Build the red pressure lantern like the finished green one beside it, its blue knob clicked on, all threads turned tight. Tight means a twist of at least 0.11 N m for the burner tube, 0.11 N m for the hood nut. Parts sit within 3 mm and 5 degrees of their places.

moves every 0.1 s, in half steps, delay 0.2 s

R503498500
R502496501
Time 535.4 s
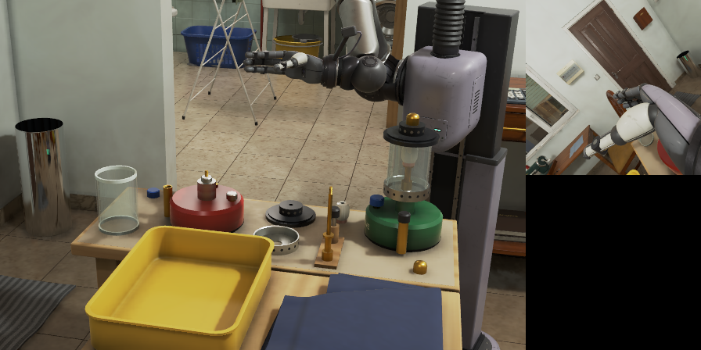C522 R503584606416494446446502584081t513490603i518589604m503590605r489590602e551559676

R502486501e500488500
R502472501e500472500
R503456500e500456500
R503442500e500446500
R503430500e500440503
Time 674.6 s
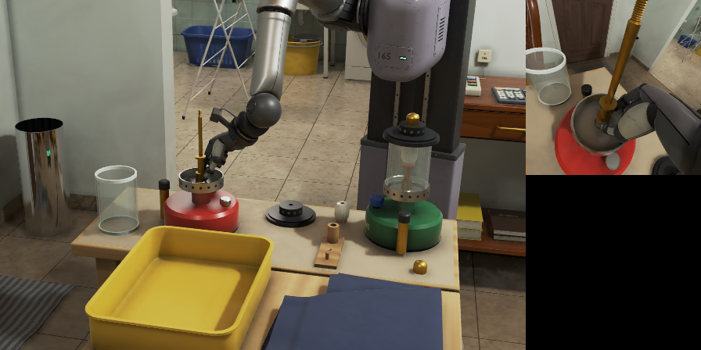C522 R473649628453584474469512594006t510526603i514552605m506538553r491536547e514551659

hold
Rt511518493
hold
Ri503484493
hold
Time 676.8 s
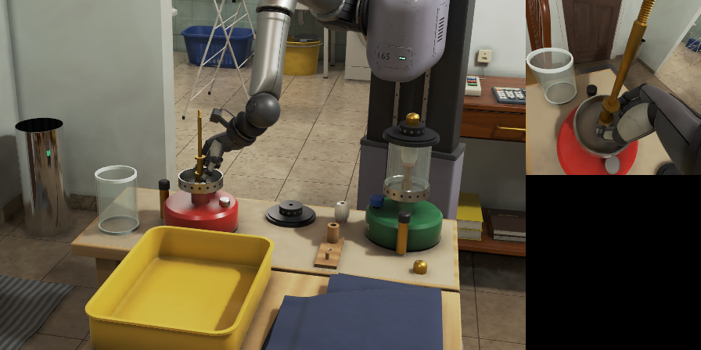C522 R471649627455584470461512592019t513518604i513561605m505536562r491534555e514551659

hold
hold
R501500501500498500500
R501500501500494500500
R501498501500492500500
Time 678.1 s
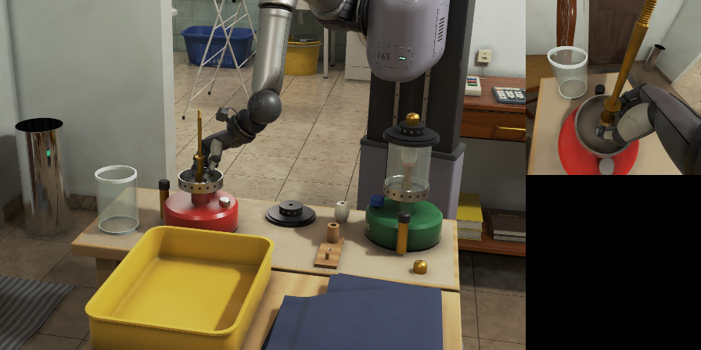C522 R471649627464584459439512578018t513518604i513561605m505536562r491534555e515546660

R501498501500486500500
hold
hold
hold
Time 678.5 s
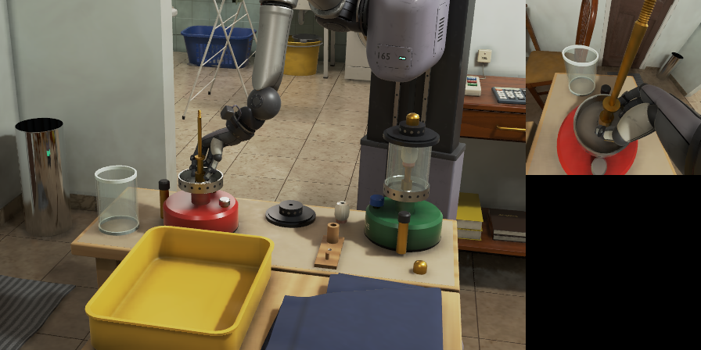C522 R471649627469584455431512571018t513518604i513561605m505536562r491534555e516545661

hold
Rt500504500i500497500
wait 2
Rt500503500i500497500
Rt500503500
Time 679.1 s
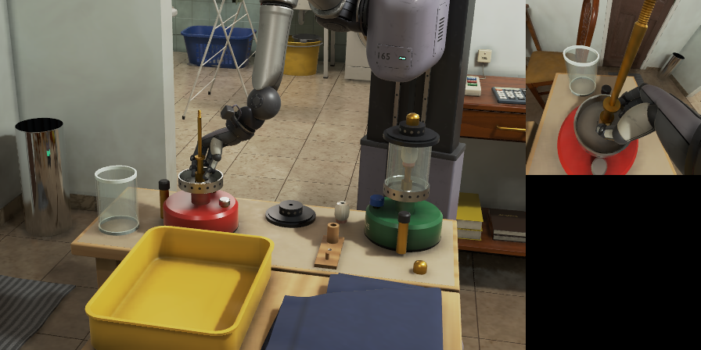C522 R471649627469584455431512571013t513522604i513557605m505536562r491534555e516545661

Ri500497500
Rt500498500i500497500
hold
Ri500497500
Ri500497500
Ri500497500
Rt500503500
Rt501513497i501489496m500500498r500500499
Rt502521494i503481492m500500497r500500498
Rt502519494i503482493
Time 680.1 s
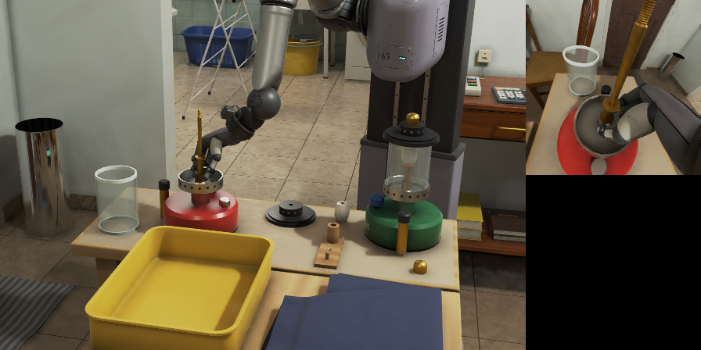C522 R471649627469584455431512571011t513521604i513553605m505536562r491534555e516545661

Rt502519494i503482493m500500497r500500498
R504498501500502500500t502520494i503481493r500500498
R503498500500506500500i503481492m500500497r500500498
R504498501500514500500t502520493i503480492r500500498
R504498498500522500500t503521493i503480491m500500497r500500498
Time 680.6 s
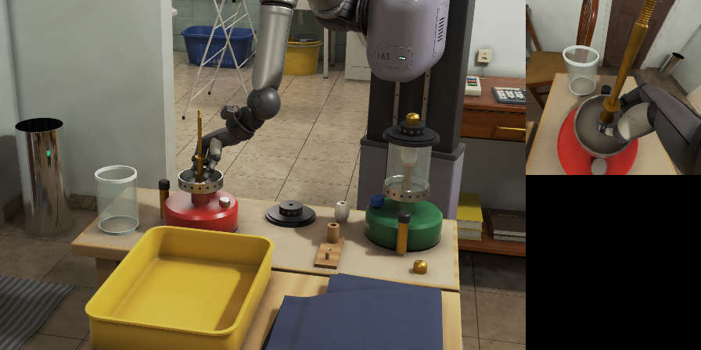C522 R471649627469584456431512571008t513524604i514552605m505536558r491534552e516545661

R506498500500528500500i503479491r500500498
R506498500500532500500t504522492m500500498r500501498
R506500500500532500500m500501498r500501498
R506498500500532500500
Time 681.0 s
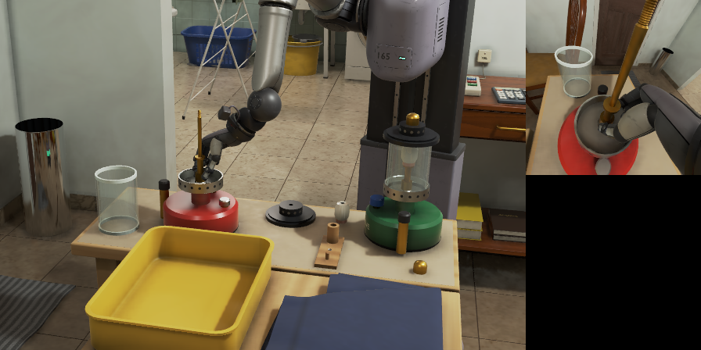C522 R471649627463584460442512580008t511524604i514552605m505536555r491534549e515547660

R504498498500532500500
R504498498500534500500t507521493i502478490m500501499r500501499
R504498498500530500500
R506500500500526500500
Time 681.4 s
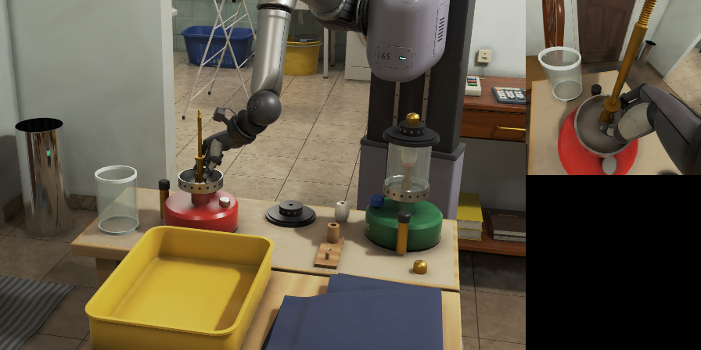C522 R471649626456584467457512589007t509525603i515552605m505538553r491535548e514550660

R504498501500496500500
Rt506521492i504480491
hold
hold
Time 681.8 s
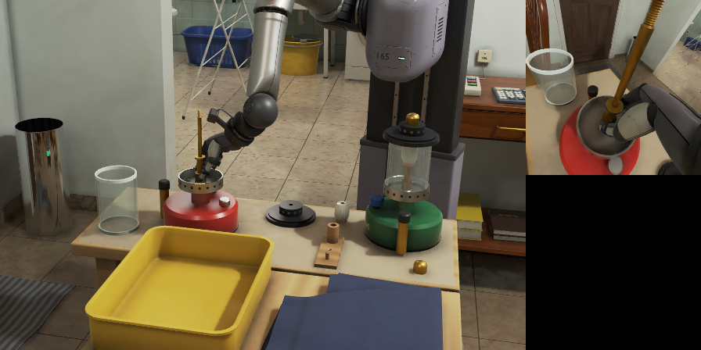C522 R470649626455584470461512591008t512524604i513551605m505538552r491536547e513551660

hold
hold
R504496501
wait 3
R504498501
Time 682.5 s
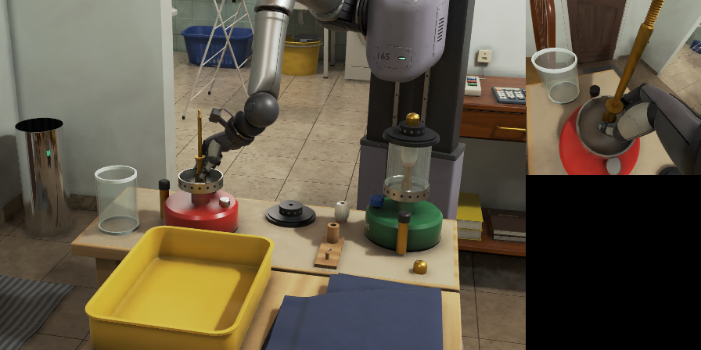C522 R470649626455584469459512591008t513524604i514551605m505538552r491536547e513550660

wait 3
Ri503481492
R504496501t502510497i501491497
R506494503500498500500t500499500i499500500
Rt500498500i499502500
Rt500497500i500502500
Rt500497500i500503500
Rt500496500i500506500m500499503r500499502
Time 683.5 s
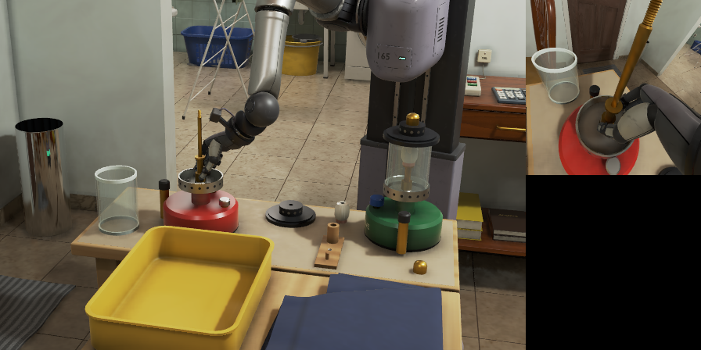C522 R471649626456584469459512590011t512522604i514553605m505538552r491536547e513550660

R503498500i499506500m500498506r500498505
Rm500498506r500498506
Rm500500506
R503498500499496501500r500500503
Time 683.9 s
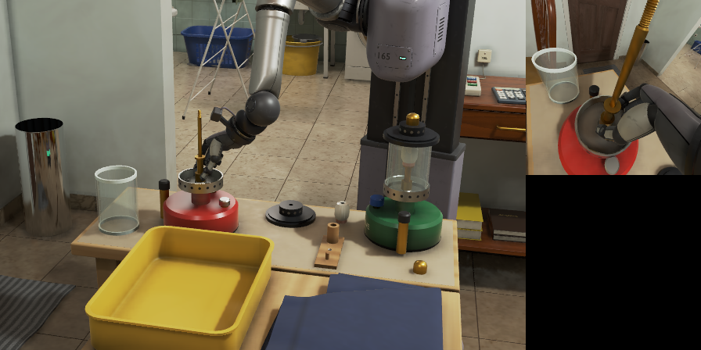C522 R471649627456584468459512590017t512518604i513559605m505536556r491534550e513550660

R503498500499494501500m500501503r500500502
R501498501500492500500m500500502
R501498501500490500500r500500501
R503498503500484500500
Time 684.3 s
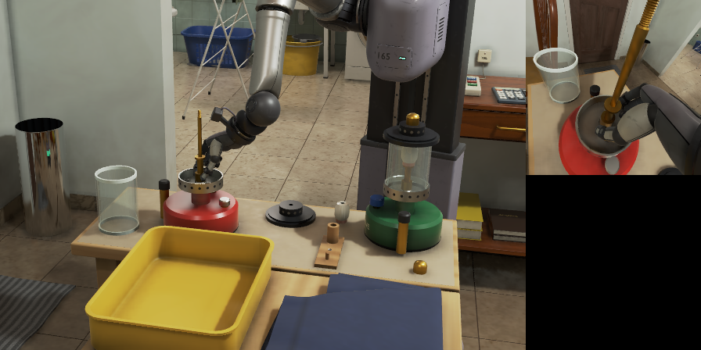C522 R471649626456584467457512589019t512518604i513561605m505537561r491534555e514549660

R506498505500478500500
R506498505500468500500
R505498507500462500500
R504498504500468500500
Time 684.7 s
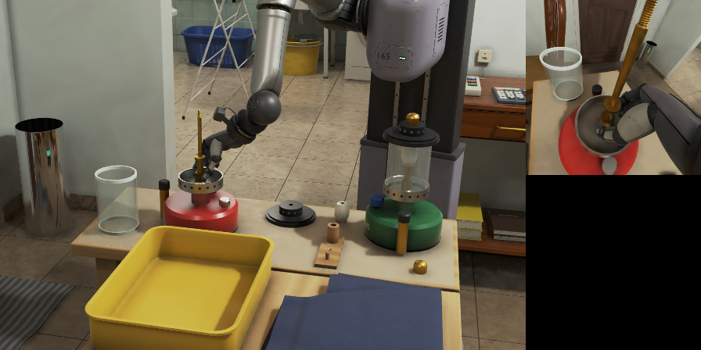C522 R471649627459584463449512585018t512518604i513561605m505536562r491534555e514547660

R503498503
hold
hold
hold
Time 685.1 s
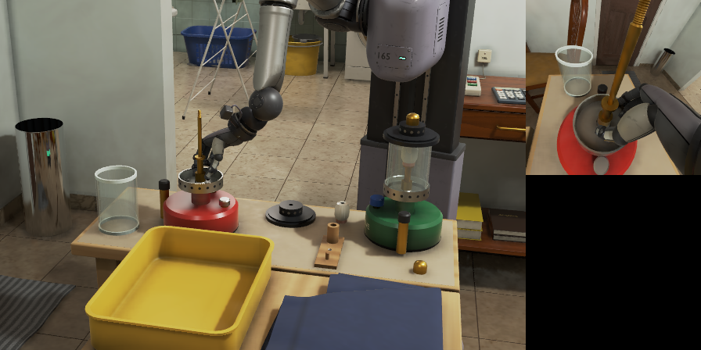C522 R472649627466584457436512576018t512518604i513561605m505536562r491534555e515545661

hold
Rt500504500i500496500
hold
Ri500495500
Rt500503500i500495500
Rt500503500i500495500
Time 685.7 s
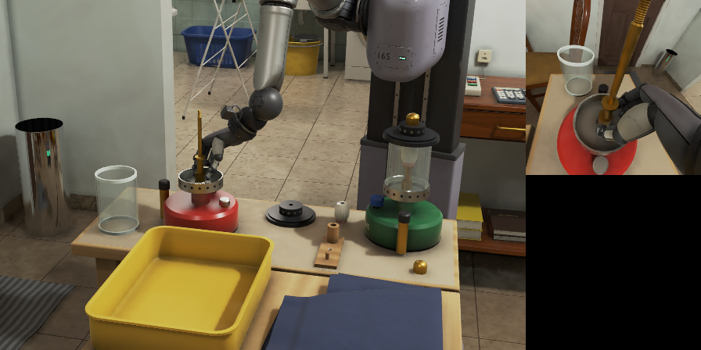C522 R472649627466584457435512575014t513521604i513557605m505536562r491534555e515545661

Ri499500500
Rt500503501i500501500
Rt500502500i500495499
Rt501511497i502485496m500500498r500500499
Rt501515494i503480493m500500497r500500497
R503498500500502500500
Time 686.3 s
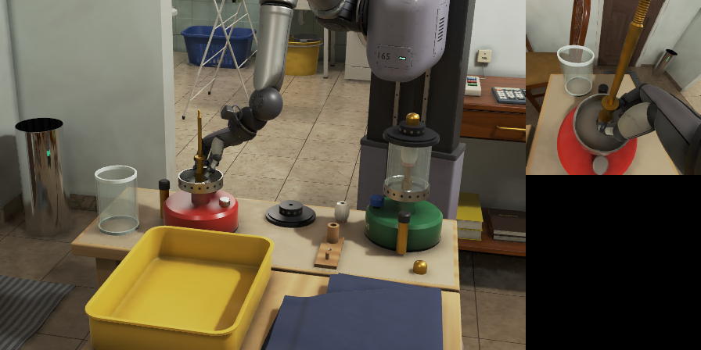C522 R472649627466584457435512575008t513525604i513554605m505536561r491534555e515545661

R503498500500508500500t502516494i504481493m500500497
R503498497500516500500t501513496i502485495r500500498
R504496496500524500500t501511497i501488496m500500497r500500498
R506496497500530500500t502510498i500488497r500500498
R506498497500532500500t503512497i503486496m500500497r500500498
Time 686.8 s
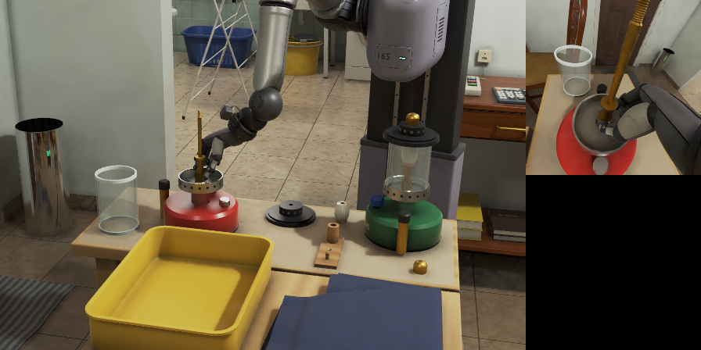C522 R472649627464584459438512578008t512525604i515553605m505537558r491534552e515546661

R506498497500534500500t503514496i503483494r500501498
R504498496500534500500t504517495i503481493m500500498r500501498
R504498496500532500500t505519494i503478491m500501498r500501498
R504498496500526500500t506521492i504477490
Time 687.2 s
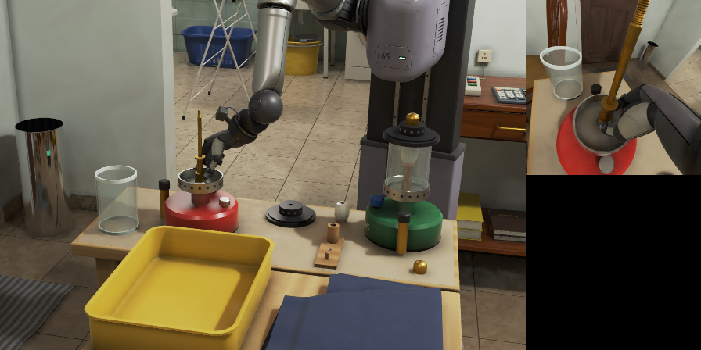C522 R472649627457584467455512588007t511525604i514553606m506537555r491535549e514549660

R503500497500518500500t507521492i504476489r500501499
Rr500501499
hold
hold
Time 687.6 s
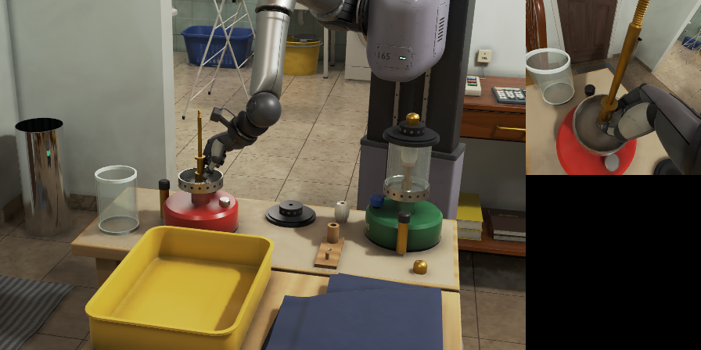C522 R472649627453584473467512594006t509527603i513552605m506538553r491536547e513552659

hold
R501500499500498500500t504511497i501487496
R500498500500496500500t500499500i500499500
R500498500500492500500t500498500i500501500
R500500500500490500500t500497500i500502500
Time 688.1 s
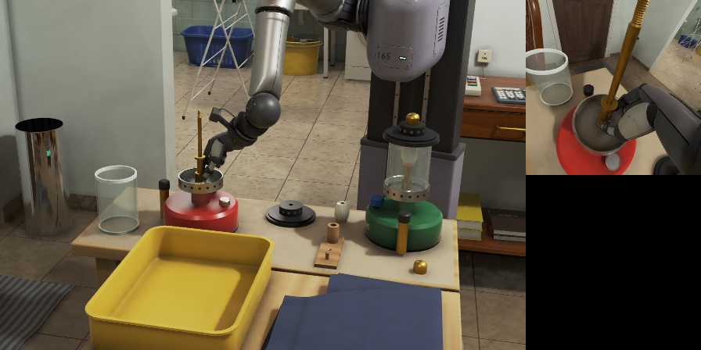C522 R472649627453584473468512594006t509526604i513553606m506538553r491536547e513551659

R500500500500480500500t500497500i500503500
R497500503499468501500t501494500i500506499m500499502r500499502
R493498505499440501500t503495500i500506499m500500505r500498505e519464506
R492498506499414501500t503496501i500504500m500500505r500498506e524456509
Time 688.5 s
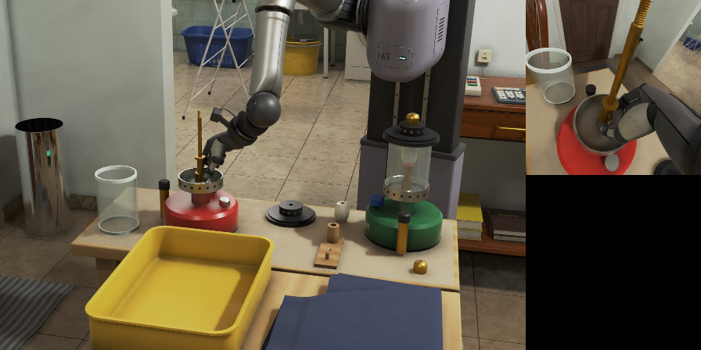C522 R472649627454584471463512592011t509523604i513556606m506538553r491536547e513551660

R493496507500400500500i500501500m500500505r500499505e524456509
R495498509503396500500m500500504r500500504e506464517
R498500509504406498500t501500500m500499504
R502502507503420497500
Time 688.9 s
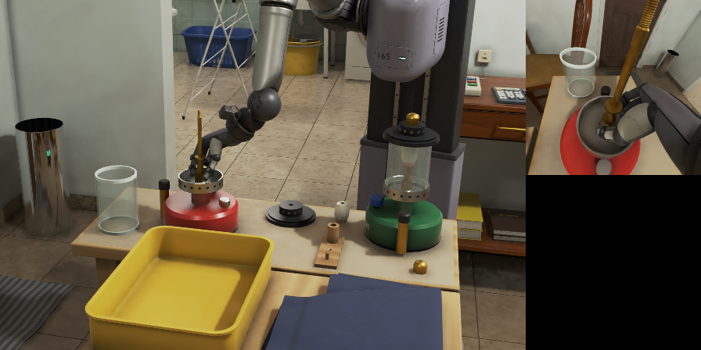C522 R470648626472583452425512565018t512518604i513561605m506537559r491534553e516543661

R503502503501444499500
hold
R503498500500486500500
hold
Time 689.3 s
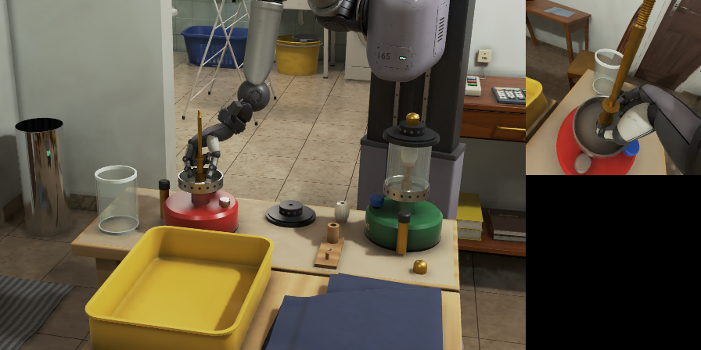C522 R471649627494584446405512529018t512518604i513561605m506536562r491534555e510541667

hold
hold
Rt500501500
Rt500504500i499496500
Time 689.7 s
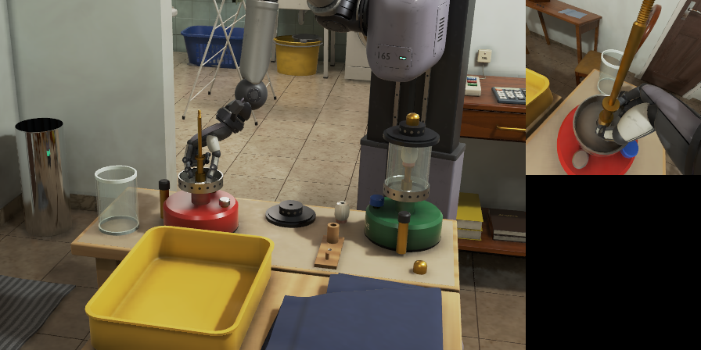C522 R471649627496584446404512526018t512518604i513561605m506536562r491534555e509541668

hold
Rt500504500i500496500
R503498500t500504500i500495500
Rt500499500
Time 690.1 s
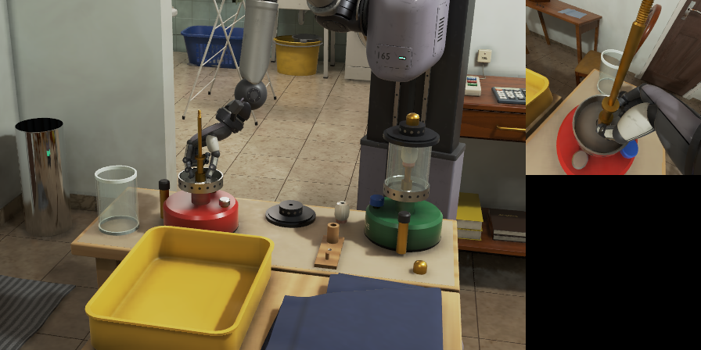C522 R471649627496584446404512526014t512521604i512558605m506536562r491534555e509541668

Ri500495500
Rt500502500i500498500
Rt501512498i502490497m500500499r500500499
Rt502521494i503482493m500500497r500500498
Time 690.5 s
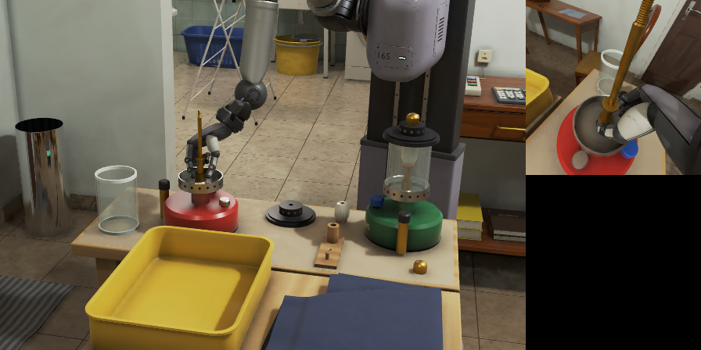C522 R471649627496584446404512526011t512521604i513554606m506536562r491534555e509541668

Rt503524491i504478490
R503498500500504500500m500500497r500500498
R503498500500510500500t504524491i504477490m500500497r500500498
R503498500500518500500r500500498
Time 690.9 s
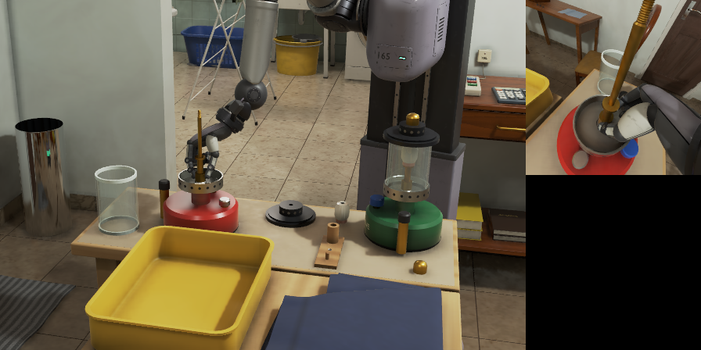C522 R471649627496584446404512526007t512524604i514552605m506536559r491534553e509541668

R504496498500526500500m500500497r500500498
R506498500500530500500
R506498500500534500500m500500497r500500498
R504498498499530501500
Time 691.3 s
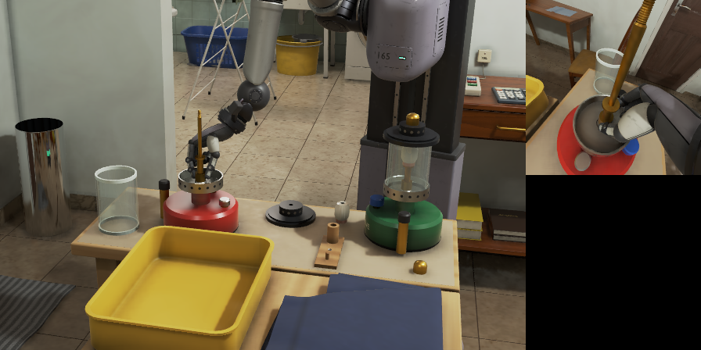C522 R471649627490584447408512537007t510524604i514552605m506536556r491534551e514542664

R504498498499524501500
R503498497500516500500t507523491m500501499r500501498
R503498497500514500500
R503498497500512500500
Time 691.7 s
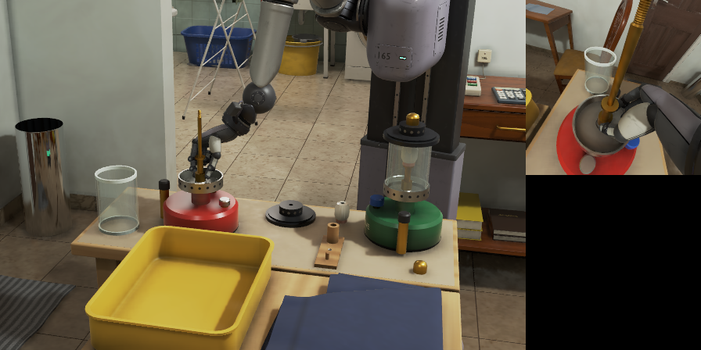C522 R471649627482584448414512550007t509525604i514552605m506537554r491534549e518542661

R503498497500512500500
R503498497500518500500
R503498497500524500500t509523492i504478491m500501499r500501499
R504498496500530500500
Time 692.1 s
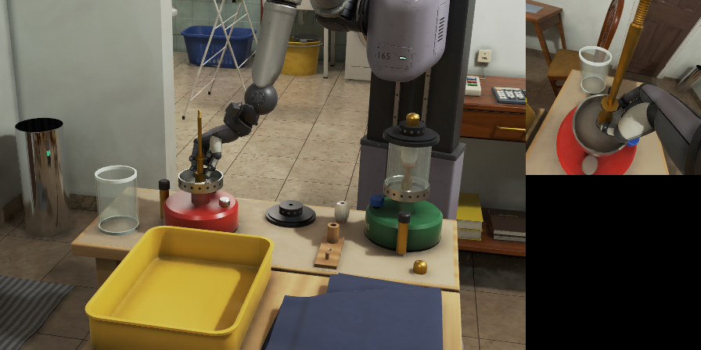C522 R471649627478584450418512556007t509525604i514552605m506537553r491535548e520543660

R504500496501534501500
R503500494500536500500
R503500494500536500500t511522491
R503500494500532500500
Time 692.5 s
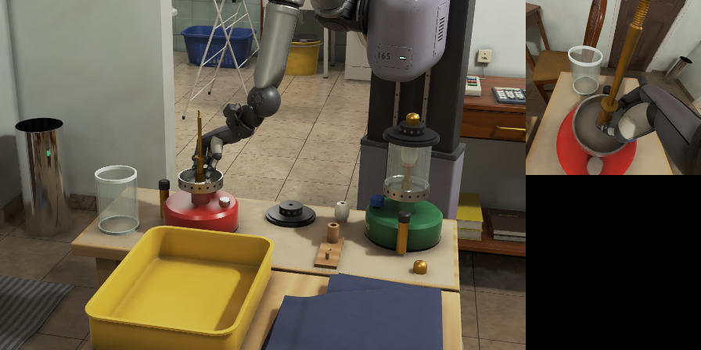C522 R471649627470584455429512570007t508526604i513552605m506538552r491536547e520544659

R501500496500524500500t513522491
R497500497500490500500
Rt510520492i504481491
Rt508522491i503484492
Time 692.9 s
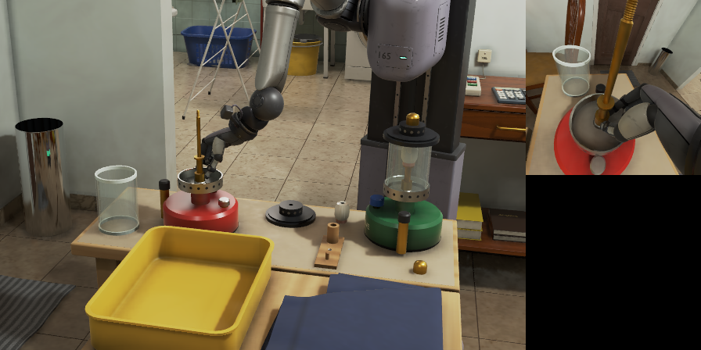C522 R472649627464584459439512578003t511528603i513548604m506538552r491536547e519546659

Rt501516494i502488494
hold
hold
R501500499500500500500t502516493i501486493
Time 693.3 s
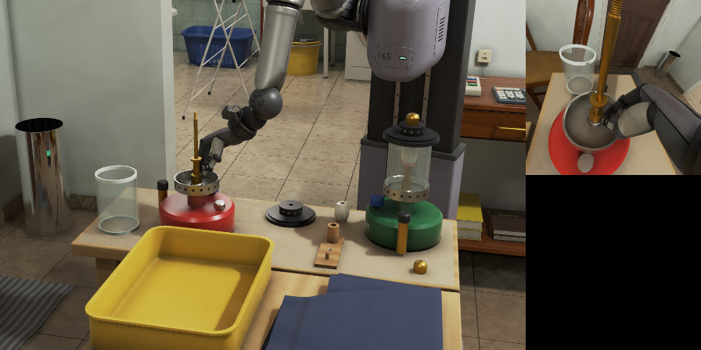C522 R472649627468584457433512573000t513535602i516541602m506538552r491536547e519545659

hold
Rt503516493
Rt503516493i502485492
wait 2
R501498501t504517493
Rt503516492i503486492
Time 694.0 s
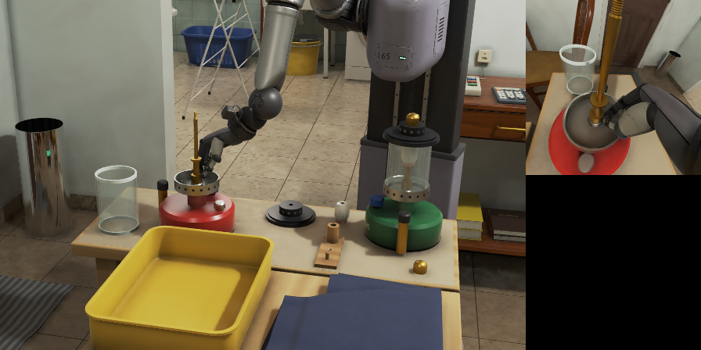C522 R472649627468584457433512573000t512535602i515541603m506538552r491536547e519545659

Rt503515493i503487493
Rt502506496i501496497m500500502r500499502
Rt501490501i499511502m500500504r500498505
Rt501481502i499521503m499499508r500499505
Rt500482502m500499505r500499505
Rm500500503r500499505
Ri499504500m500499503
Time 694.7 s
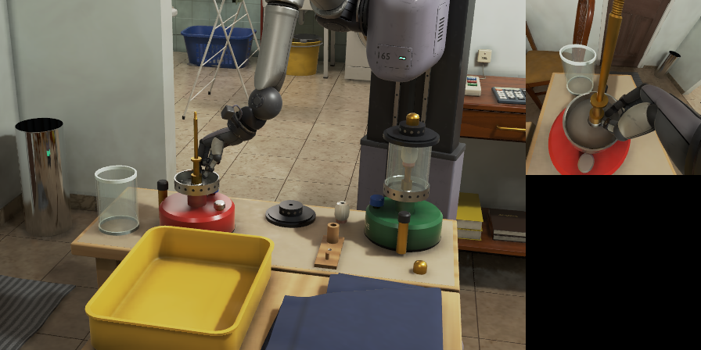C522 R472649627468584457433512573010t512524603i514555605m505537558r491535551e519545659

Rt500499500
Ri499500500
Ri500499500m500500501
Rt500501501
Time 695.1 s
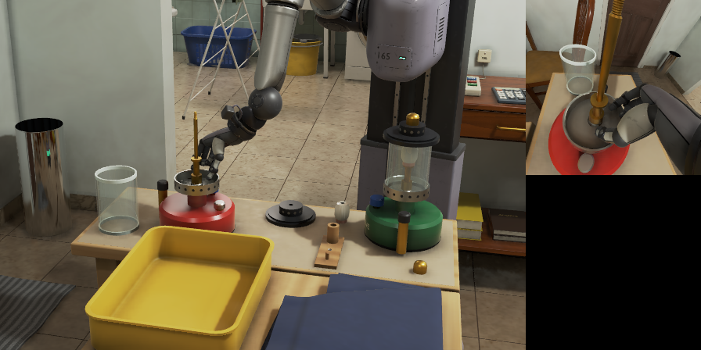C522 R472649627468584457433512573020t512517604i513562606m505536562r491533556e519545659

hold
Ri500499500
Rt501501500i500499500
hold
R500498497500498500500
R488498486500492503500
R478496477500486503500
R479498478500486503500
hold
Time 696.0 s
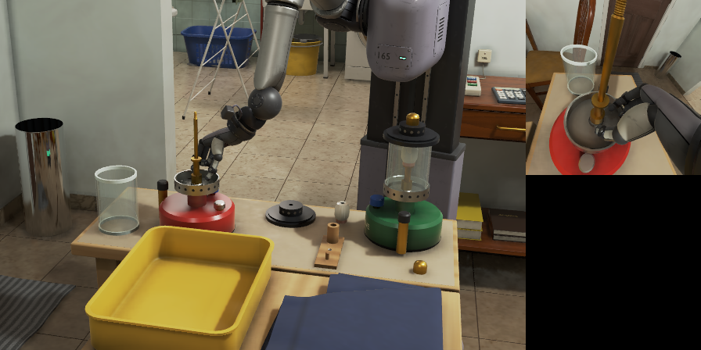C522 R471649626468584456431512572018t513518604i513561606m505536562r491533556e519545659

hold
hold
hold
R503498500500498500500
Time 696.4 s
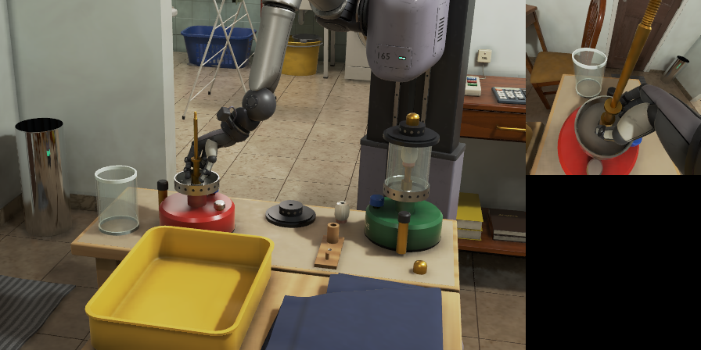C522 R469649624470584454428511568018t513518604i513561606m505536562r491533556e518546659

R503498500500494500500
R501498501500492500500
R501498501500490500500
R501498501500486500500
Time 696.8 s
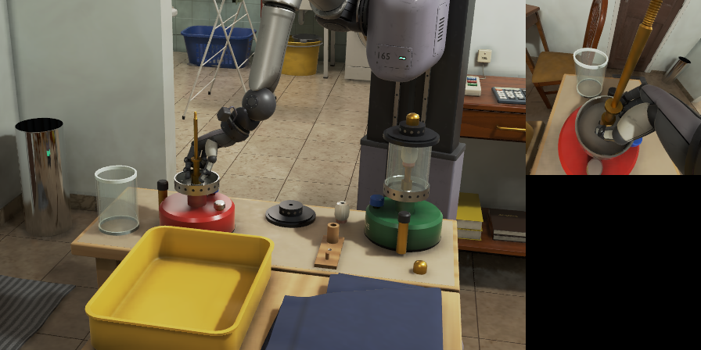C522 R469649624471584454426511566018t513518604i513561606m505536562r491533556e519546659

R501498501500478500500
R499496501500458500500
R499498504500438500500
R499498504500434497500
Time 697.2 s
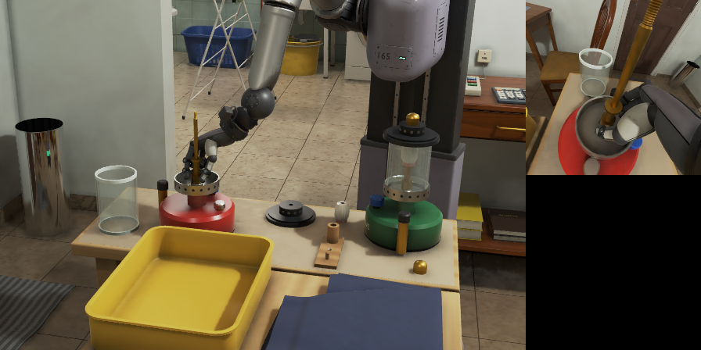C522 R468649623477584451418511557018t513518604i513561606m505536562r491533556e519545659

R502500504500444497500
R501500501499462499500
hold
hold
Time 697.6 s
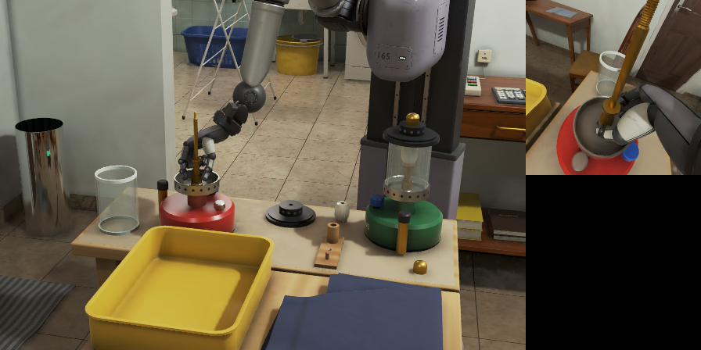C522 R468649624494584446405512529018t513518604i513561606m505536562r491533556e512543665

hold
hold
hold
hold
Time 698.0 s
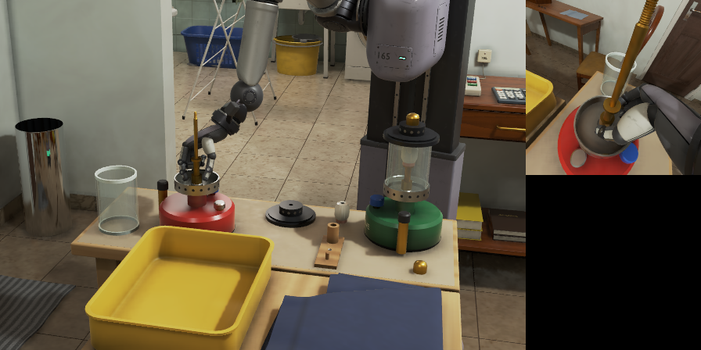C522 R469649624496584445404512525018t513518604i513561606m505536562r491533556e510542666

Re477498520
Re450504541
Re429512560
Re420520570
R501498501e419528578
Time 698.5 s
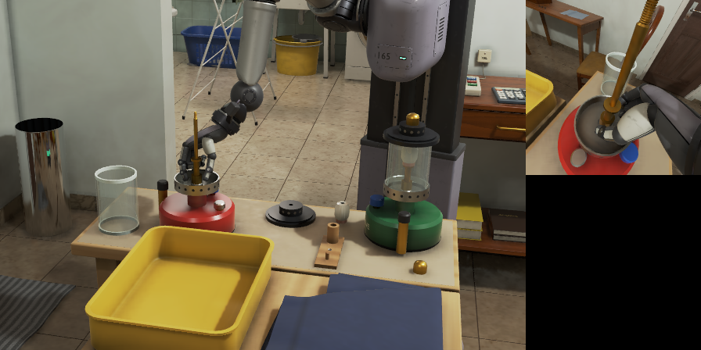C522 R469649624496584445404512525018t513518604i513561606m505536562r491533556e504543671

Re420540579
Re426552579
R503498500500500500500e433558580
Re440564578
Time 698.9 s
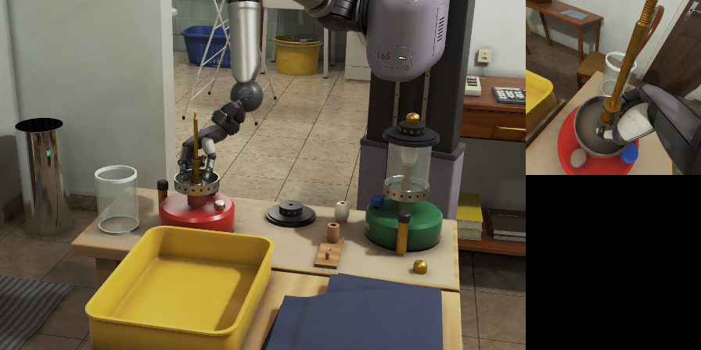C522 R469649624496584445404512525018t513518604i513561606m505536562r491533556e492549683

R501498501e451562569
Re470544545
hold
hold
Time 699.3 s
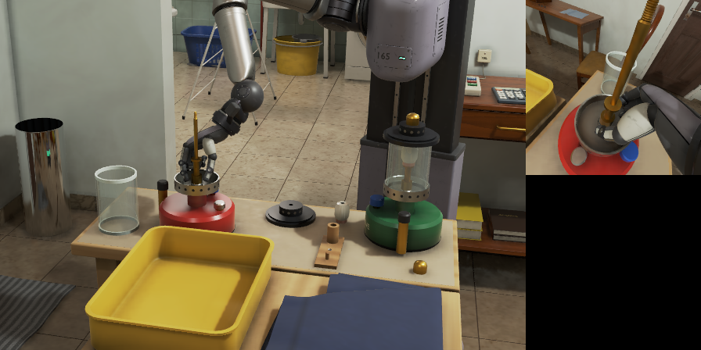C522 R469649624496584446404512525018t513518604i513561606m505536562r491533556e485556692

R503498500500500500500
hold
hold
Rt500504500i500495500
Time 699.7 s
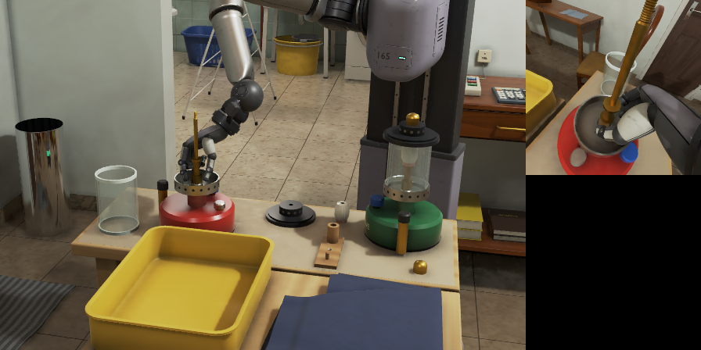C522 R469649624496584446404512525018t513518604i513561606m505536562r491533556e483559695

Ri500494500
Rt500504500i500494500
Rt500504500i500494500
Rt499504500i500494500
Rt500499500i501493500
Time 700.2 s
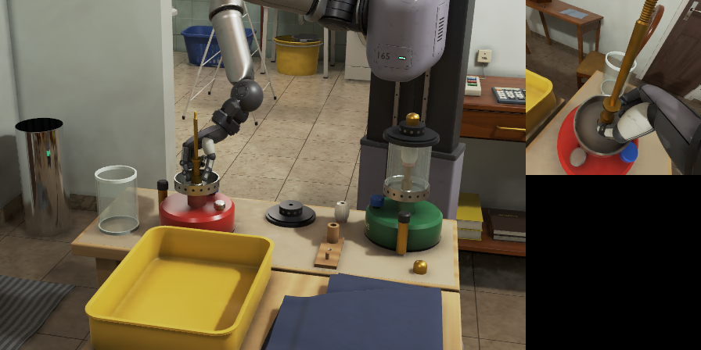C522 R469649624496584446404512525011t513522605i513555606m505536562r491533556e483559695

Rt500505499i501493498
Rt501514496i502485494m500500498r500500498
R503498500t502524492i503479490m500500497
Rt503525491i504478490r500500497
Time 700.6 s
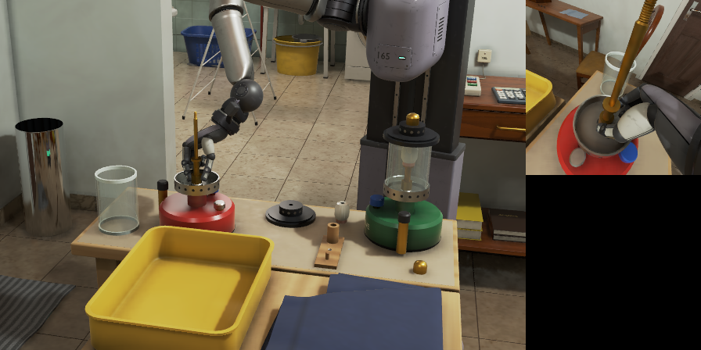C522 R468649624496584446404512525009t513522605i513551606m505536562r491533555e483559695

Rt503525491i502477490m500500497
R501498501501506501500t504523491m500500497r500500498
R502498504500500500500t507523491r500500498
R505500507m500500497r500500498
